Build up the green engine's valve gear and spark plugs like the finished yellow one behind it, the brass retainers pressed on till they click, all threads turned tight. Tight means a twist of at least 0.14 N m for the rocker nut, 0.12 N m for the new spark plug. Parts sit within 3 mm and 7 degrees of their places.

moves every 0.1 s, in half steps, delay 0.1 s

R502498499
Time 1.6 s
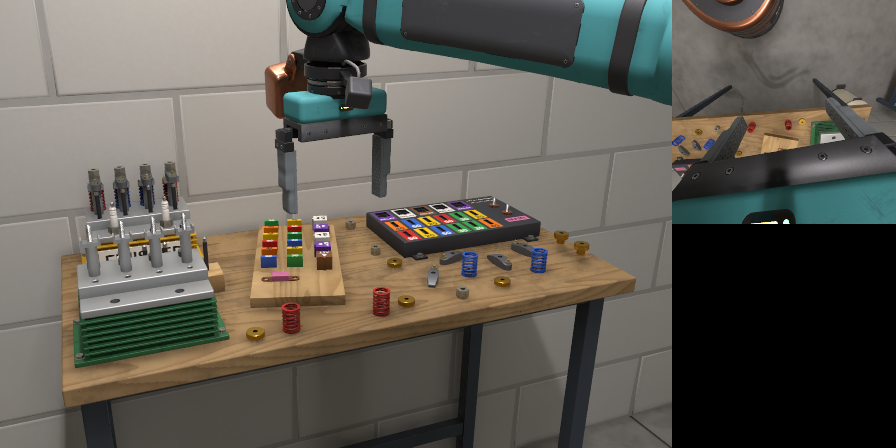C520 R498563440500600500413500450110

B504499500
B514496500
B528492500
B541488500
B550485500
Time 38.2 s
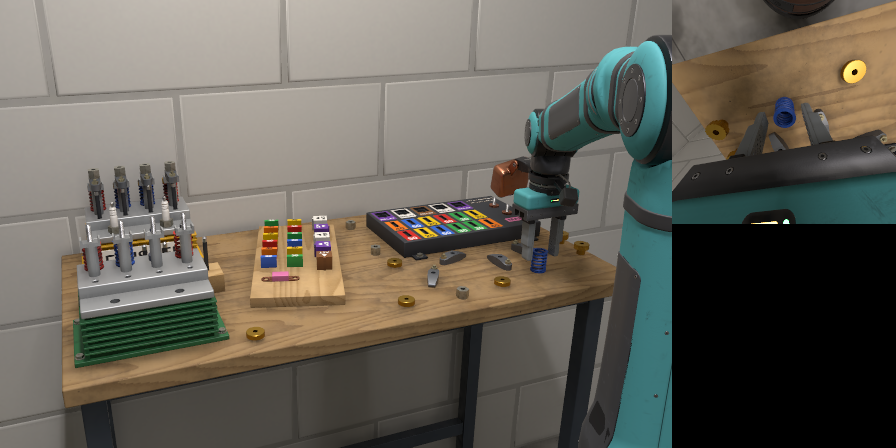C520 R593624541500600500407500464048

hold
R499498498500500500460
R499498498500500500460
R499498498500500500460
R499498498500500500472
hold
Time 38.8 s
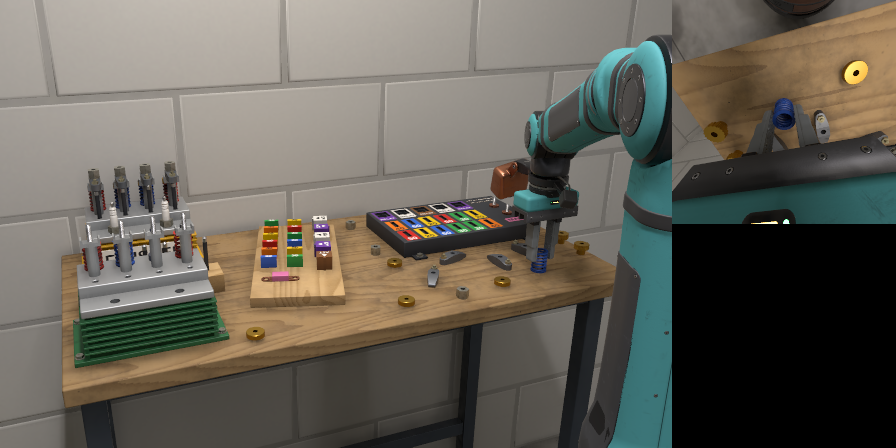C520 R593625541500600500407500464028

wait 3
R499476498
R495454496
R472428489
R443414481
R404412471
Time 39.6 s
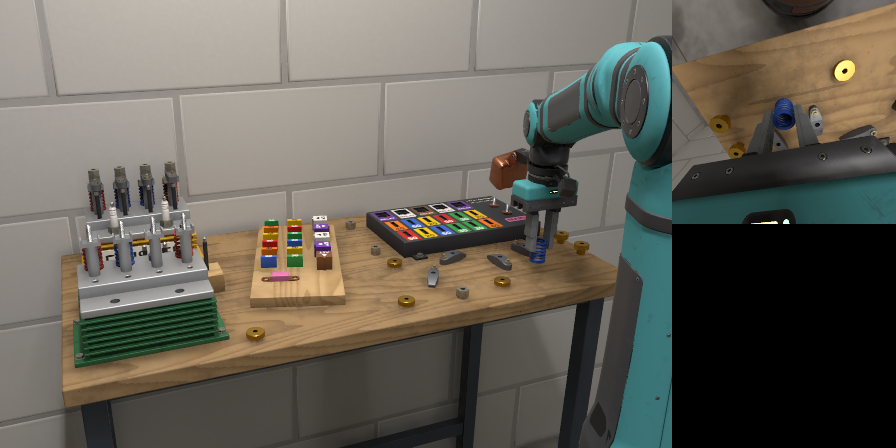C520 R591618541500600500407500464028

R374418462
R352432456
R341442452
R337452451
R334456448
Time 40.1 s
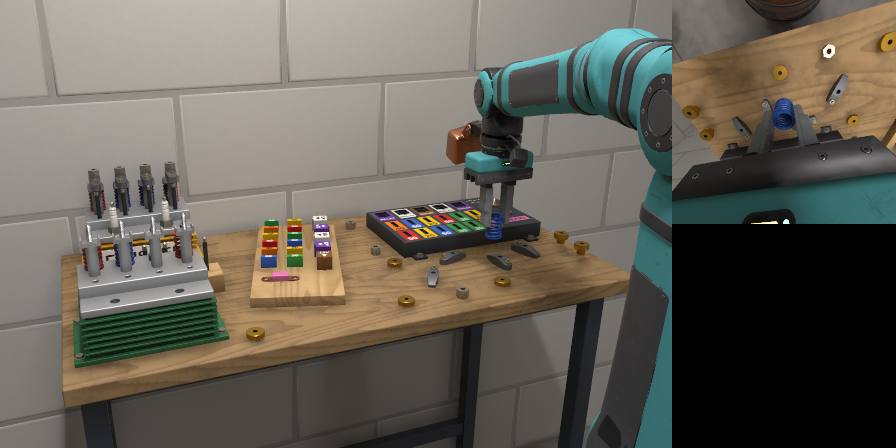C520 R565604534501600500407501464028

R334458448
R332458448
R331460450
R331460450
R333460450
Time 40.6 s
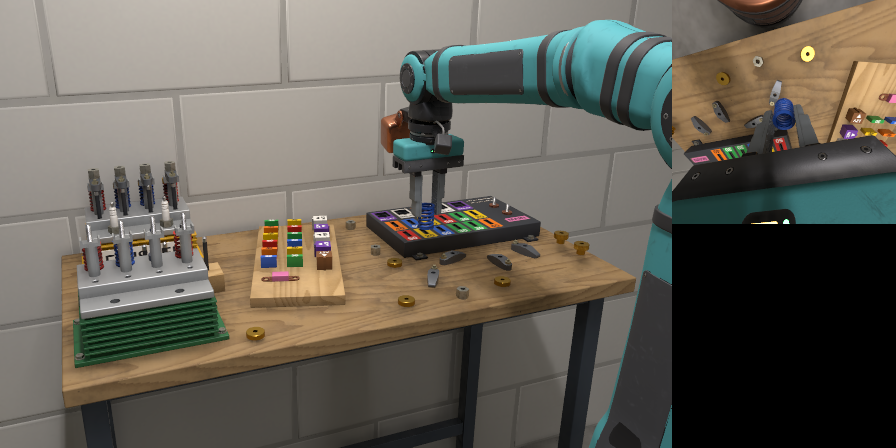C520 R533596525501600500407501464028

R333460450
R331458450
R331460450
R331460450
R331460450
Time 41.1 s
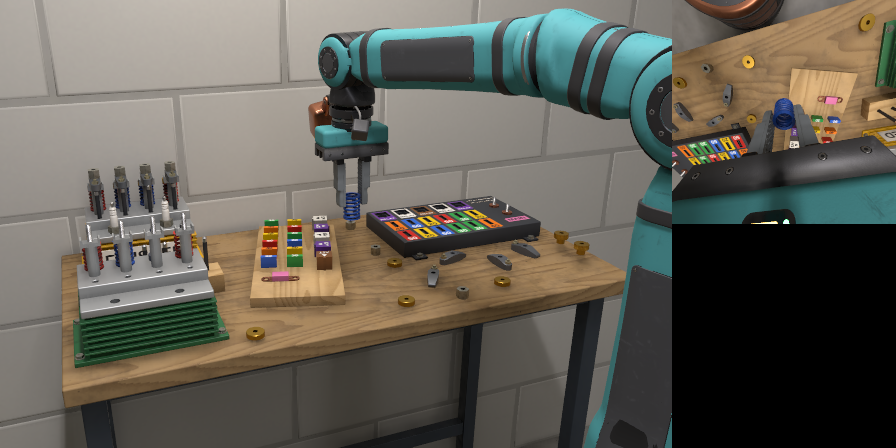C520 R501589516501600500407501464028

R331460450
R331460452
R331460452
R333460452
R333462450
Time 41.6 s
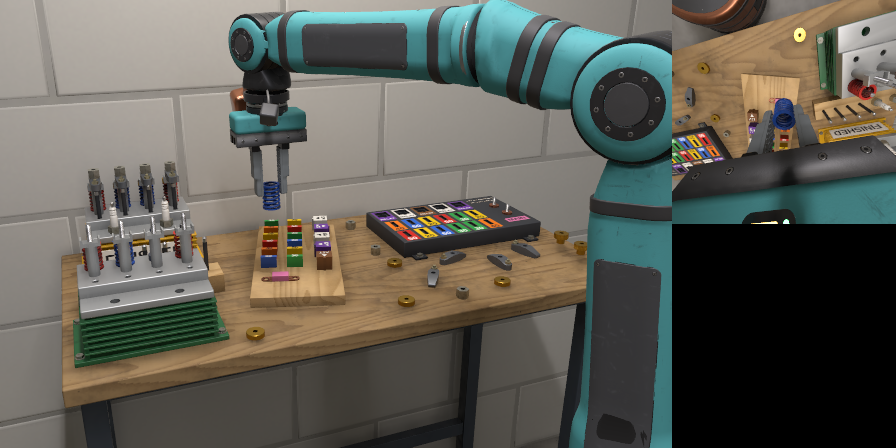C520 R468581507500600500407501464028

R333464450
R335472451
R345484454
R370506461
R400526470
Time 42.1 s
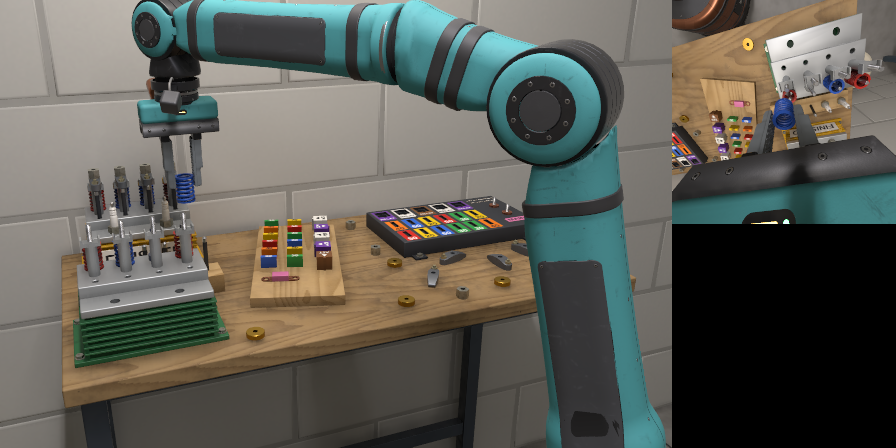C520 R434576497500600500407500464028

R439542482
R467546490
R489536495
hold
hold
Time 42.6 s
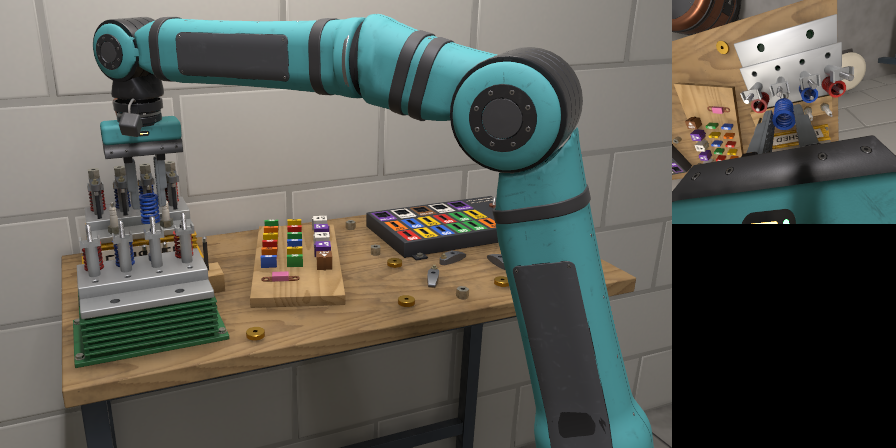C520 R426583495500600500407500464028

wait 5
R504496501
hold
hold
R504508499
R504520499
R504536499
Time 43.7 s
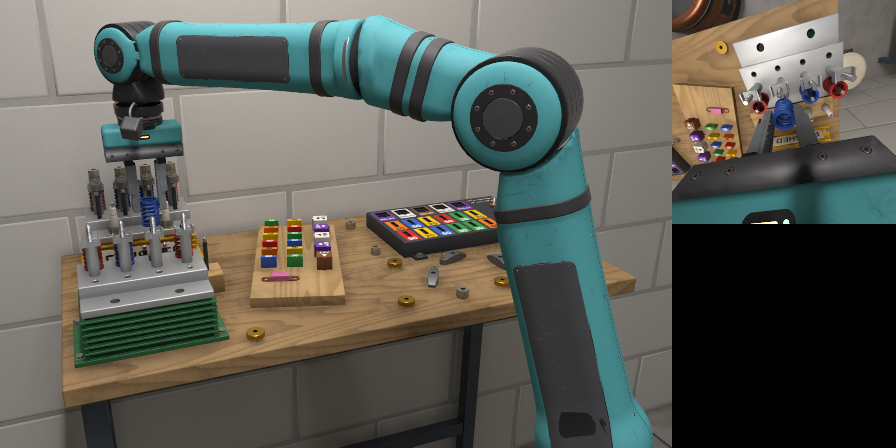C520 R426584495500600500407500464028

R504548499
R504556499
R502556499
R502548499
R502536501
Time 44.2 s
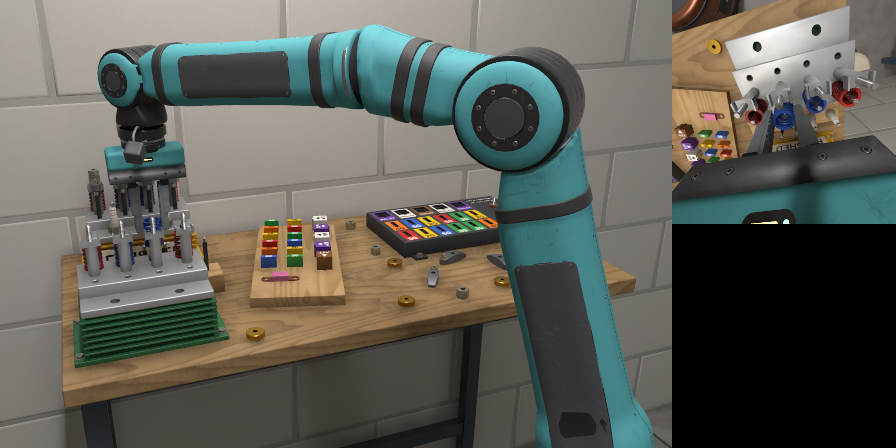C520 R426593495500600500407500464028

R502522499
hold
hold
hold
R504498499
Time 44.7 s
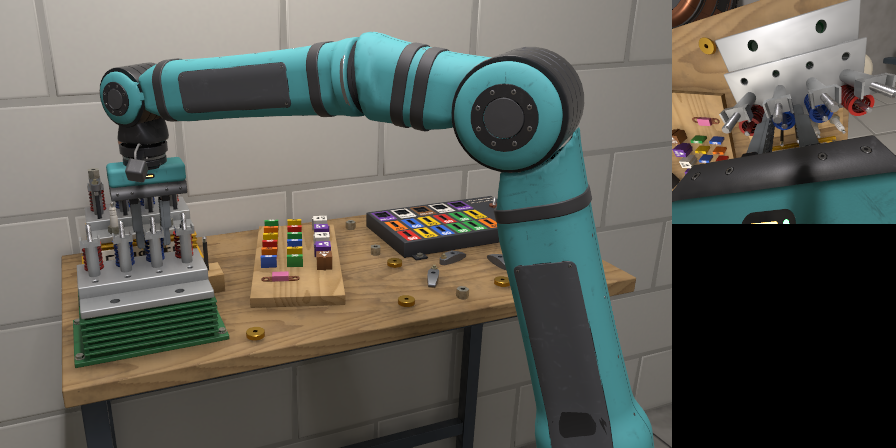C520 R426599495500600500407500464028

hold
R504498499500500500510
hold
hold
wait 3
R502476501
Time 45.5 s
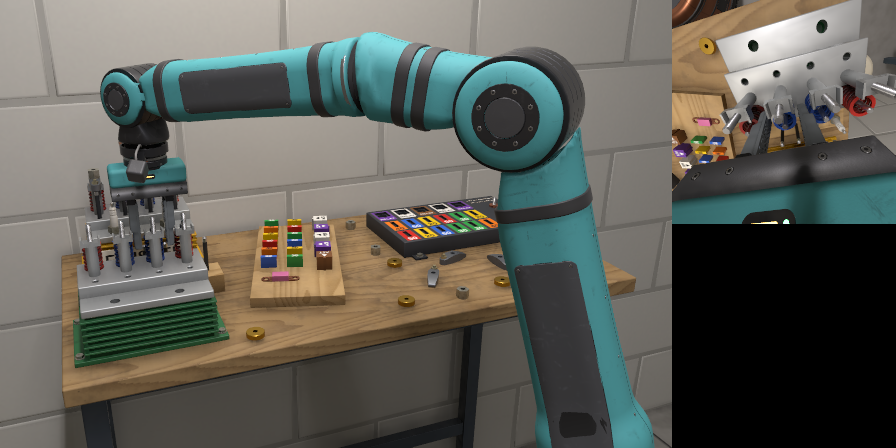C520 R426599495500600500407500464038

R502452501
R504424501
R508408502500500500508
R528416512
R551436524
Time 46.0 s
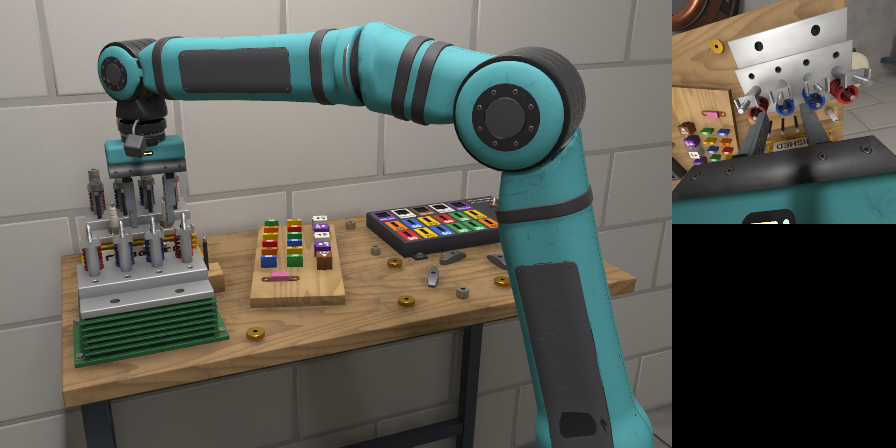C520 R427588495500600500407500464046

R589470543
R620498559
R641524571
R650538576
R654548579
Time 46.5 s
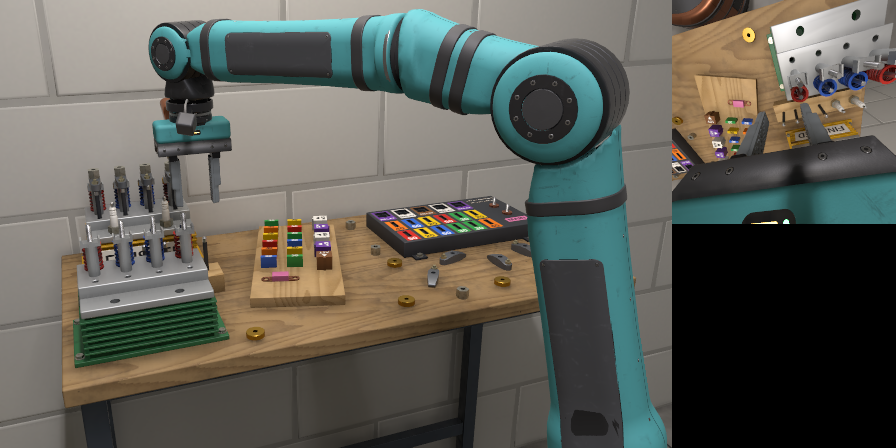C520 R446585505500600499407500464046

R656552580
R658554579
R658554579
R658552579
R658552580
